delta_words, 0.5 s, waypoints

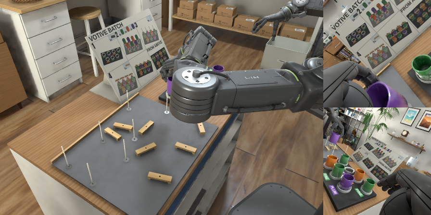R 479 475 1149, -34 90 -28, -94 -34 5, 81, tips 13 -10 103, 18 89 104, 3 90 105, -11 90 102, -24 88 86. L 46 496 787, 0 100 -1, 84 0 -55, 45, tips 13 -7 105, 20 -65 105, 5 -65 105, -8 -34 48, -18 -34 44. Base. Camera 662, 0 62 79, 100 -1 0

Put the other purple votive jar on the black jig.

R right 1 tipaway 0i500500500 L right 50 down 34 away 173 tipaway 0 close 14t501484498i499508499m500507499r500500501l500500500 B500500500
